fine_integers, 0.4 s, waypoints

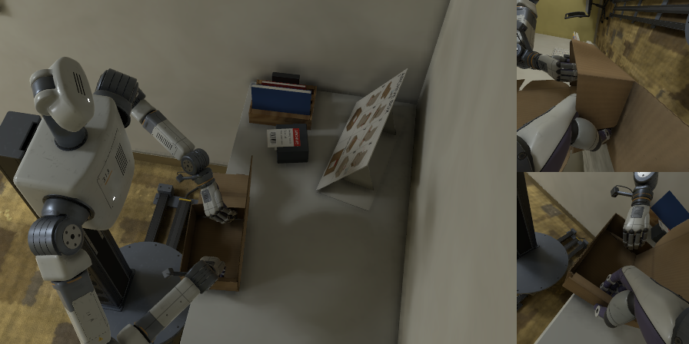R 353 -94 47, 2 -18 -98, -10 98 -19, 14, tips 15 33 123, 20 62 125, 4 63 124, -12 68 121, -27 62 110. L 362 153 20, 66 3 -75, -6 100 -1, 0, tips 16 -38 124, 22 -50 124, 5 -50 126, -12 -50 120, -27 -49 109. Camera 686 -720 1793, -13 51 -85, 98 20 -3
35331,-9359,4725,-1561,31110,-2907,1435,1544,3301,12295,2033,6211,12471,437,6262,12436,-1237,6774,12078,-2742,6207,10952,36234,15310,1983,-793,24202,136,0,1596,-3792,12381,2181,-5003,12371,460,-5002,12565,-1186,-5017,12044,-2733,-4940,10903

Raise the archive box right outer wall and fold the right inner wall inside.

35436,-9317,4699,-1561,31135,-2936,0,1737,5849,11368,1993,4535,11899,406,5089,12060,-1234,6326,12076,-2771,5773,10952,36054,15668,491,-721,24249,272,0,1827,-6337,11212,1974,-3918,11832,486,-4249,12145,-1164,-4860,11967,-2674,-4854,10867
